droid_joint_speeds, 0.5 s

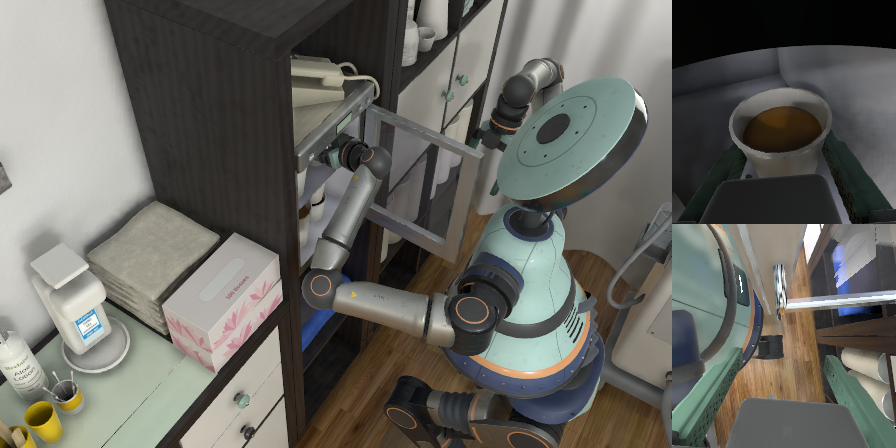R joints 129 55 -65 132 -37 93 -164, 198 -131 193, 8 30 -95, 97 -23 1, 80. L joints 89 20 -60 106 36 -85 56, 568 11 228, 89 -26 -38, -28 -96 1, 64. Torso joints 129. Camera -102 974 1230, 36 -57 -74, -84 -54 2

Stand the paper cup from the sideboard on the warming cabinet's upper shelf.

[0.00, 0.00, 0.00, 0.00, 0.00, 0.00, 0.00, 0.00, 0.01, -0.01, 0.00, -0.01, 0.01, -0.01, -0.01, 0.00, 0.000]
